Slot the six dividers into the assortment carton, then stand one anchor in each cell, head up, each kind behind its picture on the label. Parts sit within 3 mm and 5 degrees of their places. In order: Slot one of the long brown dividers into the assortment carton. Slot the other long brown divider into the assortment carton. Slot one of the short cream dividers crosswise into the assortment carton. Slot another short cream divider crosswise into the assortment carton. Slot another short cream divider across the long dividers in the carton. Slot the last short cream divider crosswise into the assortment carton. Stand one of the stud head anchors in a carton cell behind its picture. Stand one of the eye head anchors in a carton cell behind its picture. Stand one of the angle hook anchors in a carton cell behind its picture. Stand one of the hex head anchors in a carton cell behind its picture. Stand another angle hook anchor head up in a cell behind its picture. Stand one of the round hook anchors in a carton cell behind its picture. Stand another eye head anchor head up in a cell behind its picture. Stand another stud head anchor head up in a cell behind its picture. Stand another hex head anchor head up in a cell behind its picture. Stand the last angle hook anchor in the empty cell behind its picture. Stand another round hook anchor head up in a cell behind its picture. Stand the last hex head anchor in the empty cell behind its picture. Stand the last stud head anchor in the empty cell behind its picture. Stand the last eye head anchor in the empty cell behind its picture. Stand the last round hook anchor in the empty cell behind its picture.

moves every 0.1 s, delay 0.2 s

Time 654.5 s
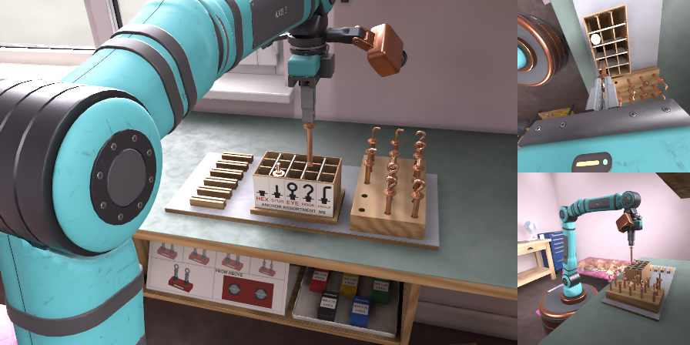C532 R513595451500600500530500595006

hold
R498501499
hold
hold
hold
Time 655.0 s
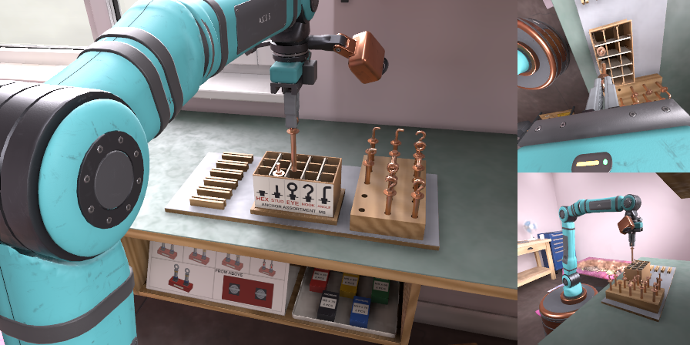C532 R509597452500600500530500595006

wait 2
R499507499
R499518499
R499537500
R499551500
R499556499
R499552499
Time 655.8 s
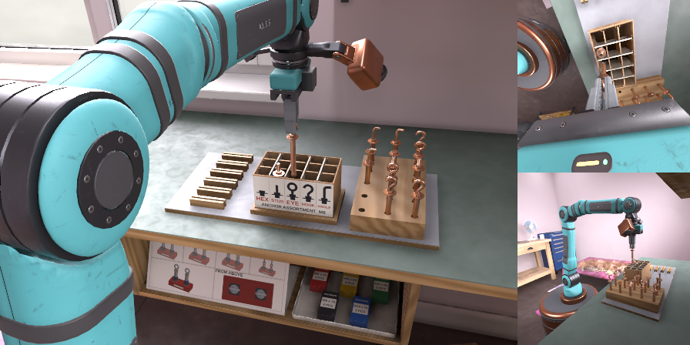C532 R508604452500600500530500595006

R499540498
R500528499
R500515499
hold
hold
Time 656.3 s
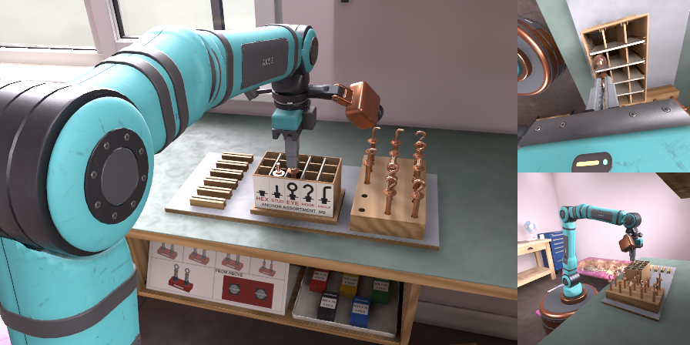C532 R508621452500600500530500595006

hold
hold
hold
R499500499500501500516
hold
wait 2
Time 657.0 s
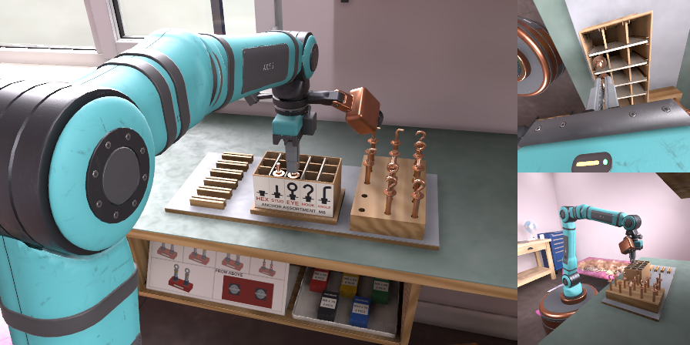C532 R509622452500600500530500595020

R500495499
R500488499
R502477500
R505465501
R516463504
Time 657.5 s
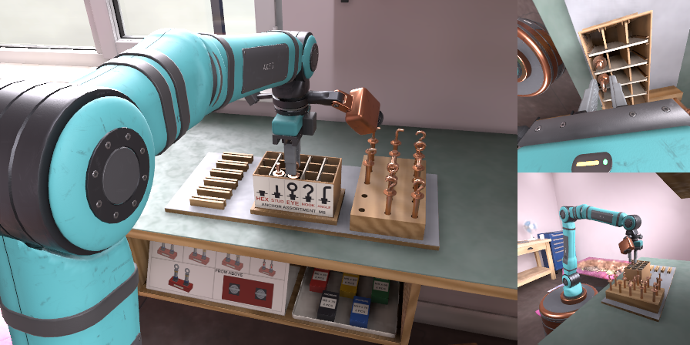C532 R509621452500600500531500595022

R533470508
R551482513
R563492516
R569496518
R570498517
